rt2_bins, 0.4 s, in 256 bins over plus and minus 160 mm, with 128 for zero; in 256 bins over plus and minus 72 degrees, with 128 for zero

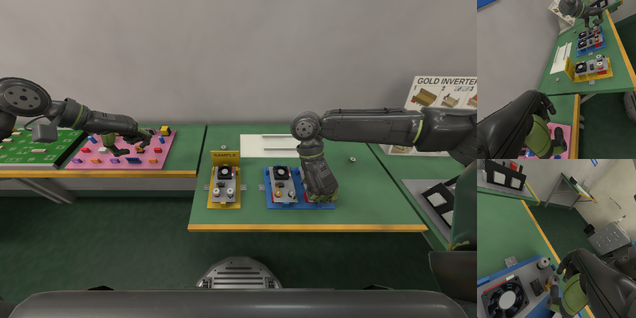R 335 -233 48, 1 0 -100, -87 -50 -1, 11, tips 18 28 107, 18 66 108, 7 43 74, -10 40 66, -21 39 60. L 421 303 148, 0 0 -100, -57 82 0, 15, tips 17 -26 106, 17 -68 108, 6 -44 74, -10 -40 66, -21 -39 60. Base. Head 0 50. Camera 99 1 495, 64 0 -77, 0 -100 0

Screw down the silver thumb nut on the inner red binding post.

0 128 127 128 127 128 181 224 128 128 128 128 128 128 128 128 128 128 128 128 128 128 128 128 128 128 128 128 128 215 128 128 128 128 128 128 128 128 128 128 128 128 128 128 128 128 128 128 128 128
